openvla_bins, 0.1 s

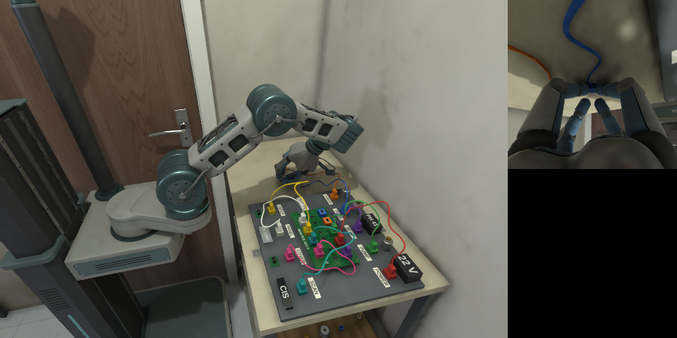R 107 24 918, -47 55 69, -85 -9 -51, 20, tips 0 -21 156, 21 0 156, 0 19 156, -18 0 156. Base. Camera 562, -5 -83 -56

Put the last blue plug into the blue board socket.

128 127 128 128 128 128 32 128 128 128 128 128 128 128 128 128 128 128 128 128 128 128
